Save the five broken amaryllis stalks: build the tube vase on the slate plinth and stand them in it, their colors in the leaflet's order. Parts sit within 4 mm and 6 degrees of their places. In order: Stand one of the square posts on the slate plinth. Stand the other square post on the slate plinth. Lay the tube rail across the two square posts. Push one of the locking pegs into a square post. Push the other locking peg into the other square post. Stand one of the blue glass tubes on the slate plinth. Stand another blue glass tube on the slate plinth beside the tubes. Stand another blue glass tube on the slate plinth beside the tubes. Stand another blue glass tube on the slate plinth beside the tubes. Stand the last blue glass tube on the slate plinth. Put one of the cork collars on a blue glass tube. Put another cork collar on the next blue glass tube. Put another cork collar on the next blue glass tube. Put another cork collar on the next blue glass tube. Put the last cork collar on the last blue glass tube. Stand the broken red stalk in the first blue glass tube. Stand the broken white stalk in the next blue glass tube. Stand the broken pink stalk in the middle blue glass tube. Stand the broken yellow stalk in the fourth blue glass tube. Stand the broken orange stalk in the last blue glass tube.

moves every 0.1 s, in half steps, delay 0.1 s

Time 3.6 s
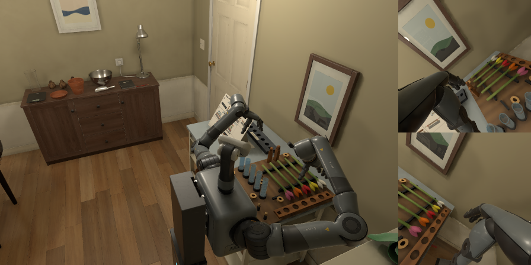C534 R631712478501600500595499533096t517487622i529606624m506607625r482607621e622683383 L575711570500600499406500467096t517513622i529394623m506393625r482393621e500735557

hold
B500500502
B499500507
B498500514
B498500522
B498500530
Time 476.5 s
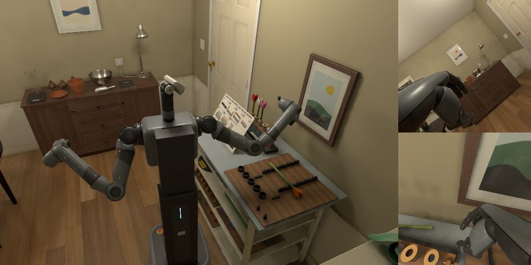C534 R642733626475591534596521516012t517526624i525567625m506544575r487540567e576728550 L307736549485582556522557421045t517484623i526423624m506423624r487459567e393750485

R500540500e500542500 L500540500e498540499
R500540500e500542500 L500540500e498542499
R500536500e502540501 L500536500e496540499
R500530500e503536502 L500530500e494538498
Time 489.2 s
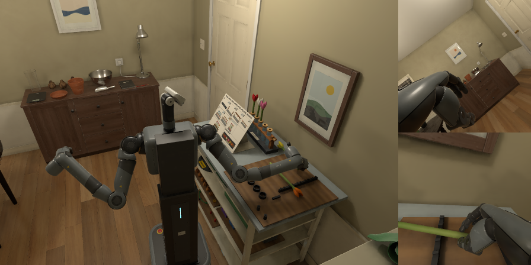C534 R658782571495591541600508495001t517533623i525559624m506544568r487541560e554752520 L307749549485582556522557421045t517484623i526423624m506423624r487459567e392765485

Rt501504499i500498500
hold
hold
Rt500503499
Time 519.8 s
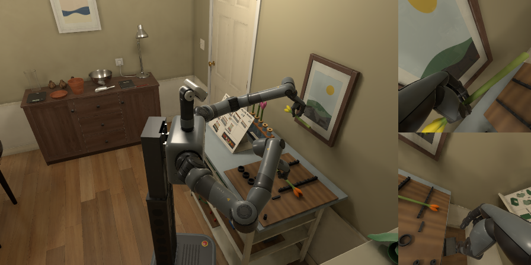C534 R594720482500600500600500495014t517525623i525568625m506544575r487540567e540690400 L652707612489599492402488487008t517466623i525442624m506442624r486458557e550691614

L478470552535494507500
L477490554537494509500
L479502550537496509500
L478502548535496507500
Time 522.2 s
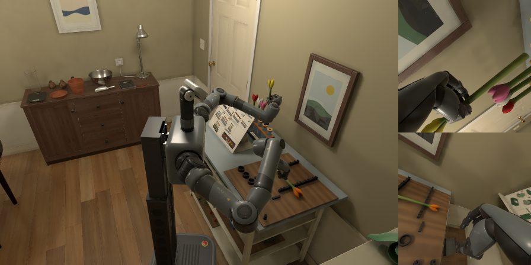C534 R594720482500600500600500495014t517525623i525568625m506544575r487540567e540691400 L618702653467502594406497467008t517466623i525442624m506442624r486458557e529686630

L498522499
L500508500
hold
hold
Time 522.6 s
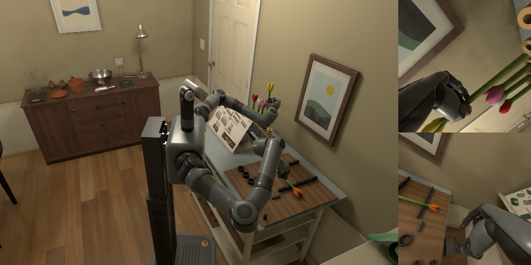C534 R594720483500600500600500495014t517525623i525568625m506544575r487540567e540690400 L617707653467498594406498467008t517466623i525442624m506442624r486458557e529688630

hold
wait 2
L501506498
L504512498
L507516497
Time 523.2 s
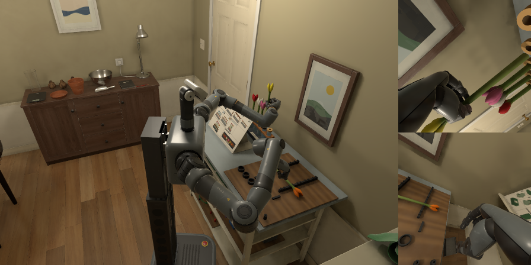C534 R594720482500600500600500495014t517525623i525568625m506544575r487540567e540690400 L618708653467498594406498467008t517466623i525442624m506442624r486458557e529688630

L507514497498500499500
L504508498
hold
L498502503
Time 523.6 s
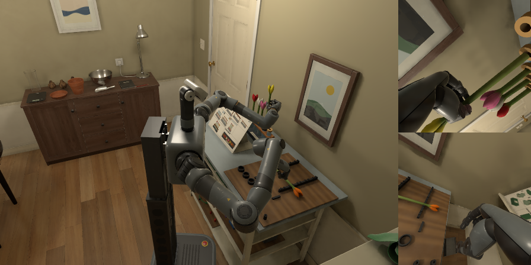C534 R594720482500600500600500495014t517525623i525568625m506544575r487540567e540690400 L619710652467499594406498467008t517466623i525442624m506442624r486458557e530690629

L499506506
L500508504
L501510503
L502508501
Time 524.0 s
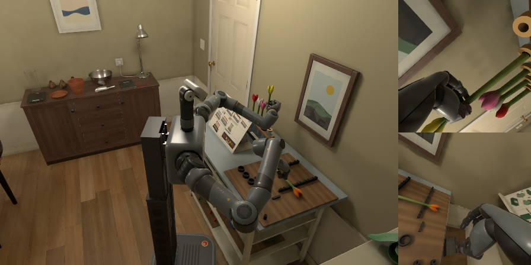C534 R594720482500600500600500495014t517525623i525568625m506544575r487540567e540690400 L619711653467499594406498467008t517466623i525442624m506442624r486458557e530690629

L500506500
L499506497
L499508497
hold
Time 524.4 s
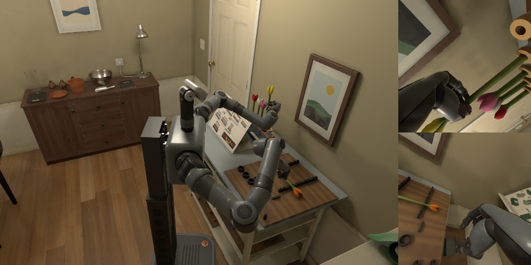C534 R594720482500600500600500495014t517525623i525568625m506544575r487540567e540690400 L619713653467499594406498467008t517466623i525442624m506442624r486458557e530691629

hold
hold
L498516499
L498536499
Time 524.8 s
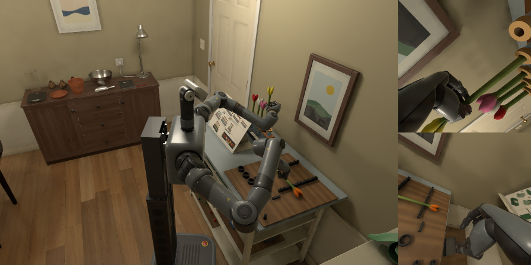C534 R594720482500600500600500495014t517525623i525568625m506544575r487540567e540690400 L619714653467499594406498467008t517466623i525442624m506442624r486458557e530692629

L501552498e509516494
L501556498
L501548498
L498536499
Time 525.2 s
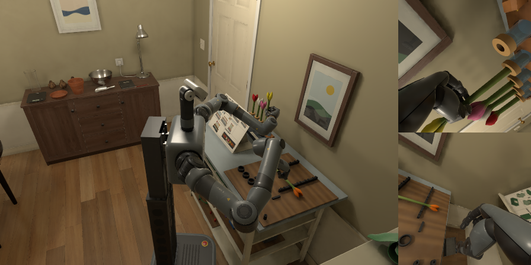C534 R594720483500600500600500495014t517525623i525568625m506544575r487540567e540690400 L619725653467499594406498467008t517466623i525442624m506442624r486458557e532695628

L498516499
hold
L500500500
hold
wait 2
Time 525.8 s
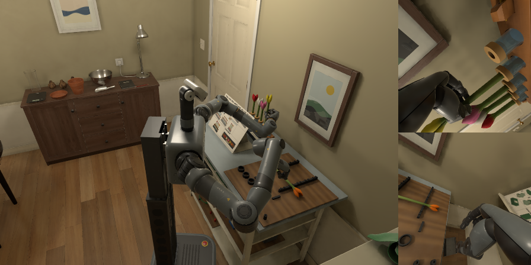C534 R594720482500600500600500495014t517525623i525568625m506544575r487540567e540690400 L619728653467499594406498467008t517466623i525442624m506442624r486458557e532697627

L498520499
L499544497
L501558498
L503560499
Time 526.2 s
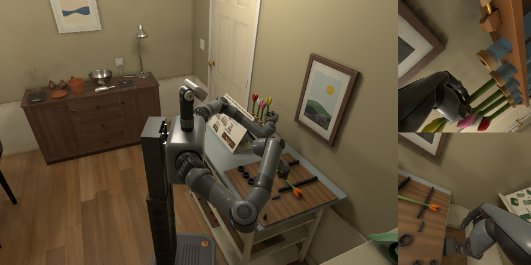C534 R594720482500600500600500495014t517525623i525568625m506544575r487540567e540690400 L619734653467499594406498467008t517466623i525442624m506442624r486458557e533700626

L500556500
L497544501
L497532501
L498526499
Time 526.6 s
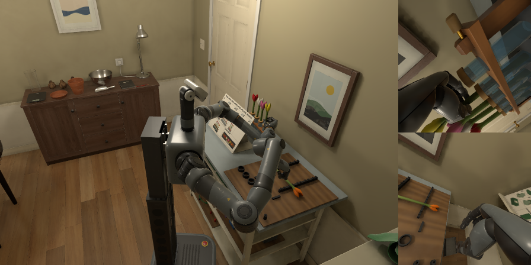C534 R594720482500600500600500495014t517525623i525568625m506544575r487540567e540690400 L619745653467499594406498467008t517466623i525442624m506442624r486458557e535706624

L501516498
hold
hold
hold
Lt501494498i500503499m500503499
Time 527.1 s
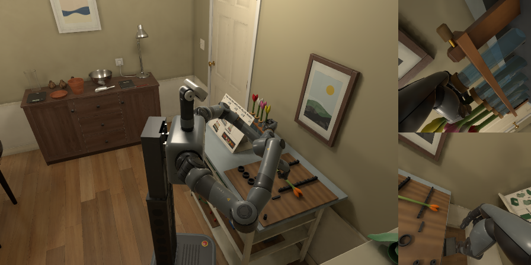C534 R594720482500600500600500495014t517525623i525568625m506544575r487540567e540690400 L619748652467499594406498467008t517466623i525442624m506442624r486458557e535708623

Lt499500500i500501500m500501500
Lt500501500i500499500m500499500
Lt500501500i500498500m500498500
Lt500501500i500497500m500497500
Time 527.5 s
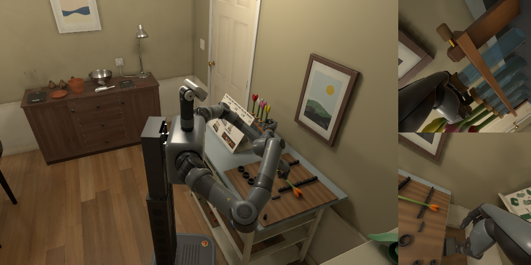C534 R594720482500600500600500495014t517525623i525568625m506544575r487540567e540690400 L619748653467499594406498467011t516468623i525441624m506441625r486458557e535708623

Lt500502500i500497500m500497500
Lt500506500i501494500m500493500r500501504
Li501494500r500501505
Lm500495500r500501505
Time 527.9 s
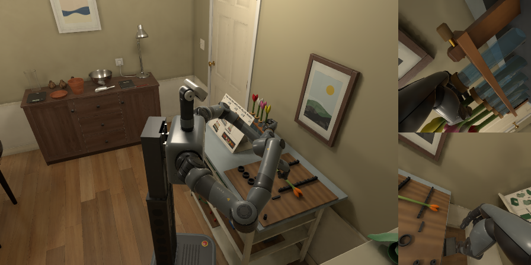C534 R594720482500600500600500495014t517525623i525568625m506544575r487540567e540690400 L619748653467499594406498467020t516472623i525436624m506435624r487458559e535708623

Lr500501505
Lr500501505
hold
L503500488
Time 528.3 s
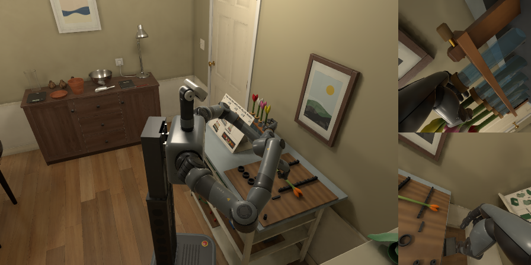C534 R594720482500600500600500495014t517525623i525568625m506544575r487540567e540690400 L619748653467499594406498467026t516474623i525433624m506432625r487460565e535708623

L511500467r500500501e517504487
L516500454e523506481
L516500454502500501500e524510480
L511500467
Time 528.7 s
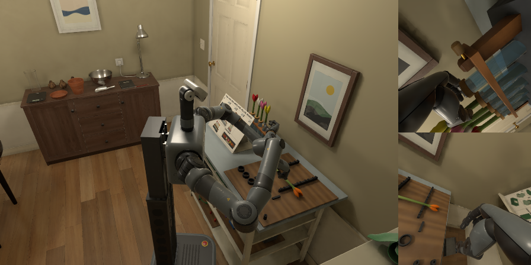C534 R594720482500600500600500495014t517525623i525568625m506544575r487540567e540690400 L621748646467499594406498467026t516474623i525433624m506432625r487460567e538709620

L505500484
L498498499
hold
hold
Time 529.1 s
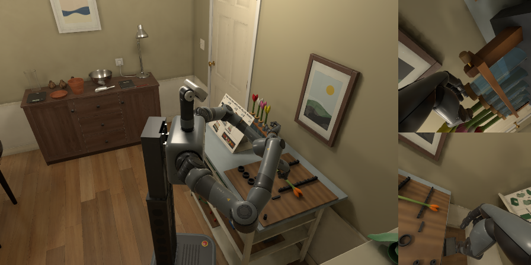C534 R594720482500600500600500495014t517525623i525568625m506544575r487540567e540691400 L622748643467498594406498467026t516474623i525433624m506432625r487460567e540710619

L506500487499506506500i500499500m500499500
L508502475497512512500
L510500464498518518500
L514500454499522525500
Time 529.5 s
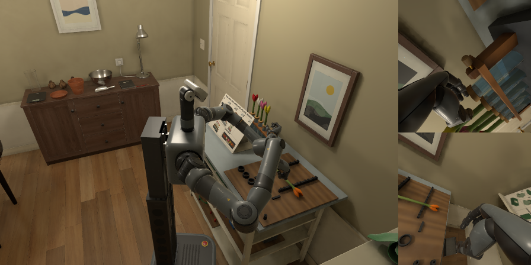C534 R594720482500600500600500495014t517525623i525568625m506544575r487540567e540691400 L624748639473497596404491473027t516474623i525432624m506431625r487460567e540709619

L516500451498526527500
L516500451495526527500
L515500453495526527500
L514498454498526527500
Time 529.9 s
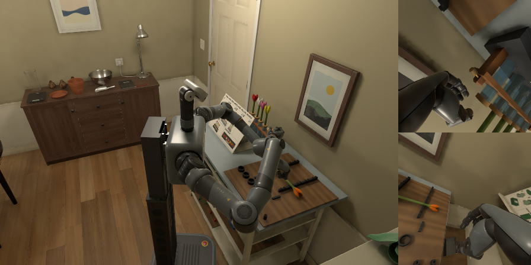C534 R594720482500600500600500495014t517525623i525568625m506544575r487540567e540691400 L628748629493496600404472492027t516474623i525432624m506431625r487460567e539707621

L514498454498526527500
L514498454497526528500e501476505
L511500455495526527500
L512498453496526526500
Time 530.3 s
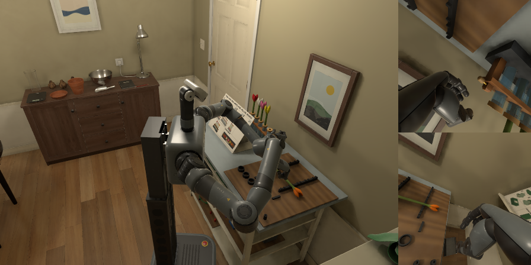C534 R594720482500600500600500495014t517525623i525568625m506544575r487540567e540691400 L632748619513499599413452511027t516474623i525432624m506431625r487460567e539703622

L511498455498526527500
L511498455497526528500
L509498454495524527500
L508498453495524527500
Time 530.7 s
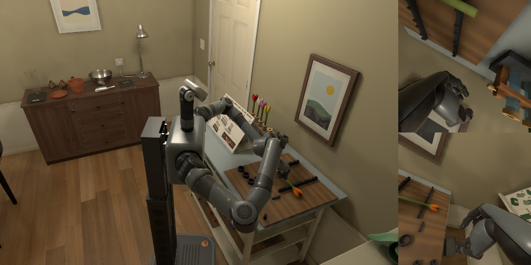C534 R594720482500600500600500495014t517525623i525568625m506544575r487540567e540691400 L635748609532506595428436528027t516474623i525432624m506431625r487460567e539699622

L508496453497526528500
L507498455498526527500
L506496452496526526500
L505498454495526527500
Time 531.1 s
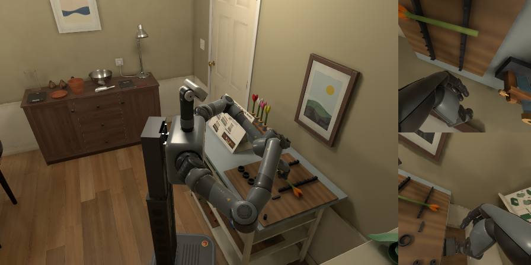C534 R594720482500600500600500495014t517525623i525568625m506544575r487540567e540691400 L637748598547516587449424541027t516474623i525432624m506431625r487460567e540696622

L505496454495526527500
L503496453497526528500
L501496452497526528500e516478489
L500496453495526527500
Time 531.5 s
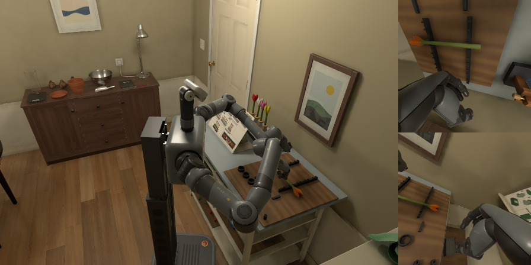C534 R594720482500600500600500495014t517525623i525568625m506544575r487540567e540691400 L638748587559529576475418551027t516474623i525432624m506431625r487460567e543693621

L498496454496526526500
L496498453498526527500
L496496453497524528500
L496496453497524528500
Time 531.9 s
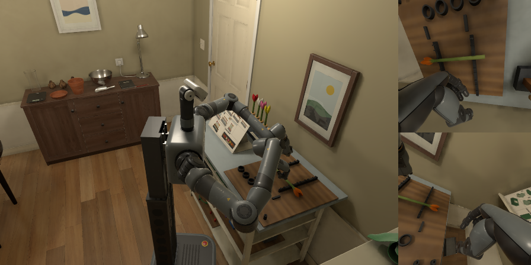C534 R594720482500600500600500495014t517525623i525568625m506544575r487540567e540690400 L638748577565544562503417555027t516474623i525432624m506431625r487460567e546689618

L495496455497526528500
L495496455495526527500
L492496455495526527500
L492496455498526527500
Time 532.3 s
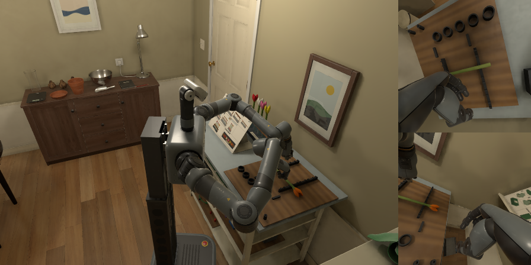C534 R594720482500600500600500495014t517525623i525568625m506544575r487540567e540690400 L637748566565559548531422554027t516474623i525432624m506431625r487460567e551688614

L490498454498524527500
L491496453497524528500
L493496454497526528500
L494498452497526528500
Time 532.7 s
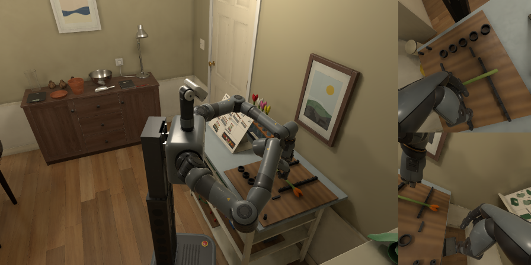C534 R594720482500600500600500495014t517525623i525568625m506544575r487540567e540690400 L635748556559573534556432547027t516474623i525432624m506431625r487460567e556687607

L492506451497526528500
L494518452496524526500
L494554464497518520500
L496584476499512513500e515530464
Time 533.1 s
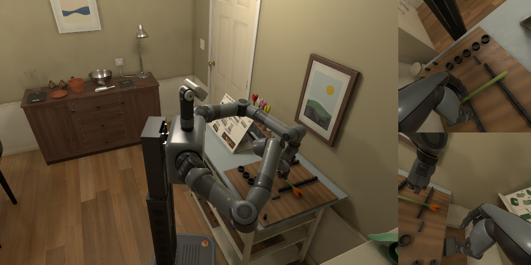C534 R594720482500600500600500495014t517525623i525568625m506544575r487540567e540690400 L633751545549584522576447537027t516474623i525432624m506431625r487460567e562689597

L499598490500506507500
L501590498
L497572501
L497548501
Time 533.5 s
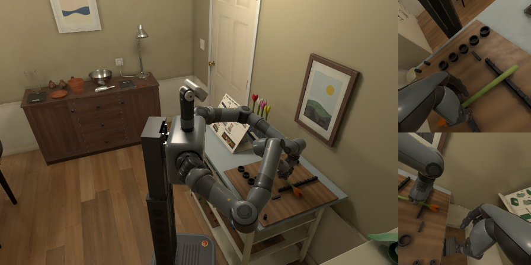C534 R594720482500600500600500495014t517525623i525568625m506544575r487540567e540690400 L633771543545587520580451533027t516474623i525432624m506431625r487460567e564696590

L500524500
hold
hold
hold
hold
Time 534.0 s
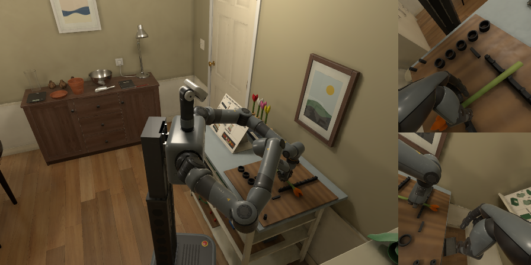C534 R594720482500600500600500495014t517525623i525568625m506544575r487540567e540690400 L633776543546587520580450534027t516474623i525432624m506431625r487460567e564700589

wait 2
L501518498
L501536498501502498500
L501542498
L500534500
